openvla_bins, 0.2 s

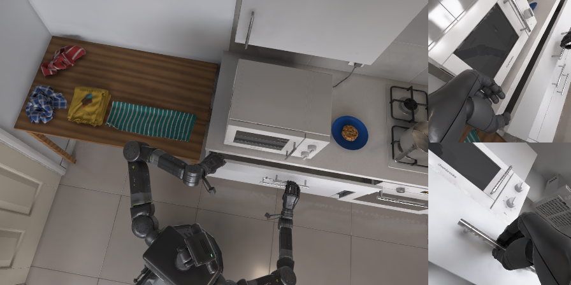R 403 221 1683, 14 -84 53, 7 -53 -85, 0, tips 14 40 123, 17 53 124, 3 51 125, -12 56 121, -29 56 109. L 18 115 1457, 11 20 97, -74 67 -6, 25, tips 15 -27 124, 21 -67 126, 4 -67 125, -12 -67 122, -28 -69 109. Base. Camera 2441, 5 -34 -94

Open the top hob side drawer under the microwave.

128 129 128 128 128 128 0 128 128 128 128 128 128 128 128 128 128 128 128 128 128 128 128 128 128 128 128 128 65 128 128 128 128 128 128 128 128 128 128 128 128 128 128 128 128 128 128
